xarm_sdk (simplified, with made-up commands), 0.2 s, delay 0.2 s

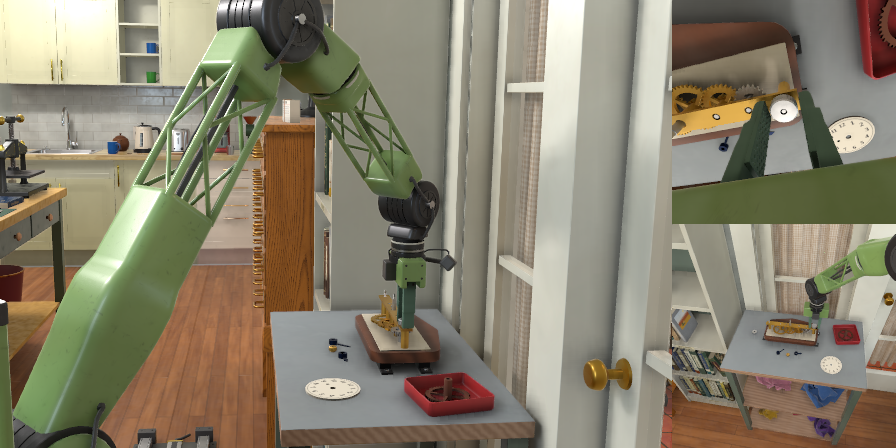R 787 1 89, 0 0 -100, -62 -78 0, 31. Base. Camera -353 -889 526, 72 68 -16, 69 -72 1
arm.set_servo_cartesian([786.5, 0.8, 88.7, -179.8, 0.0, -38.4])
arm.set_gripper_position(257)
base.move(0.0, 0.0, 0.0)

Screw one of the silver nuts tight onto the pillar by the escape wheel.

arm.set_servo_cartesian([786.6, 0.6, 88.7, -180.1, -0.1, -21.3])
arm.set_gripper_position(94)
